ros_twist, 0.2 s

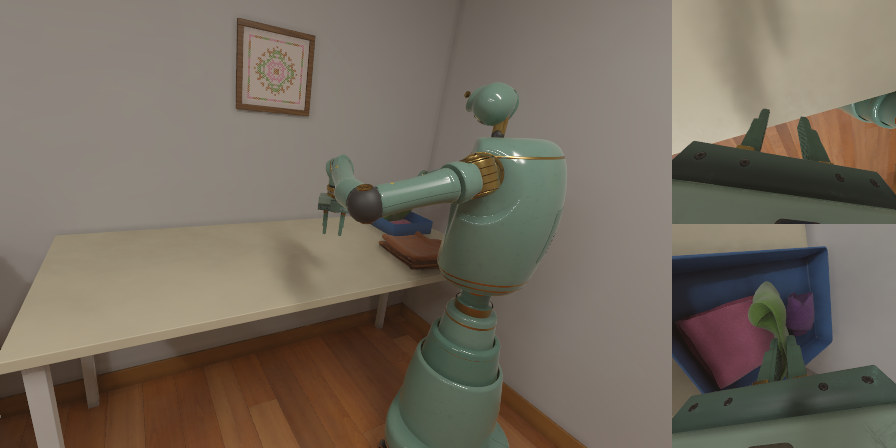R 487 -491 141, 55 -32 -77, 66 -39 64, 9. L 455 269 185, 1 0 -100, -87 -50 -1, 40. Base. Camera -84 1198 564, 47 -83 -31, -85 -52 11

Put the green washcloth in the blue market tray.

right_twist: {linear: {x: -0.008, y: 0.004, z: -0.008}, angular: {x: -0.01, y: -0.01, z: 0.00}}
right_gripper: {position: 0.005}
left_twist: {linear: {x: 0.000, y: 0.000, z: 0.000}, angular: {x: 0.00, y: 0.00, z: 0.00}}
left_gripper: {position: 0.040}
cmd_vel: {linear: {x: 0.000, y: 0.000}, angular: {z: 0.00}}
